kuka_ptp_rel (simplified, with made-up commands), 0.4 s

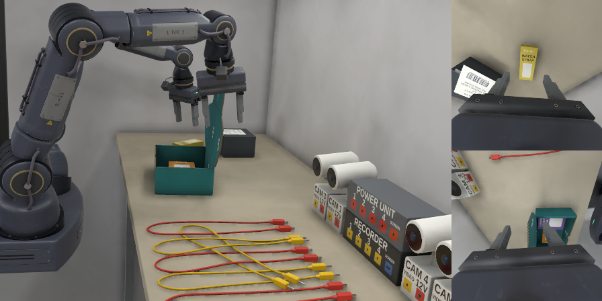R joints -12 21 4 70 -13 82 -71, 516 -166 216, 17 18 -97, -98 8 -15, 69. L joints 11 21 0 80 -26 67 31, 513 389 97, 15 10 -98, -59 81 -1, 72. Torso joints 403. Base. Camera 234 -1405 466, 22 94 -25, 97 -21 7

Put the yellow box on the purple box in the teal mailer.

R: PTP_REL {A1 0.01, A2 0.10, A3 0.00, A4 -0.08, A5 -0.01, A6 0.06, A7 -0.02}
R: GRIP(62.8)
L: PTP_REL {A1 -0.12, A2 0.04, A3 0.02, A4 -0.02, A5 -0.04, A6 0.04, A7 0.14}
